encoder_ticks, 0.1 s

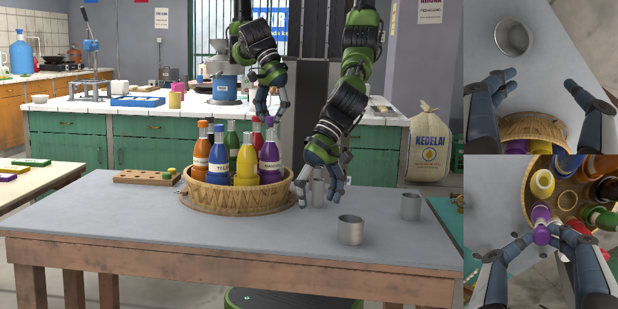R joints -35 4 101 25 -73 140, 431 80 1010, 0 -1 -100, -27 -96 1, 19, tips 0 -19 144, 12 18 146, -12 18 146. L joints 13 17 58 34 -47 123, 597 291 857, 0 0 -100, 89 -45 0, 76, tips 0 47 146, 12 -46 147, -12 -46 147. Torso joints 816. Base. Camera 1627 663 1210, -84 -50 -23, -51 86 1
1647,2091,3193,2330,1217,3644,19,0,-19,144,12,18,146,-12,18,146,2191,2237,2708,2433,1515,3452,76,0,47,146,12,-46,147,-12,-46,147,816,0,0,2048

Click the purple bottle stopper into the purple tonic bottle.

1640,2100,3179,2316,1215,3650,5,0,10,130,12,-7,135,-12,-5,136,2191,2237,2708,2433,1515,3451,76,0,47,146,12,-46,146,-12,-47,147,816,0,0,2048
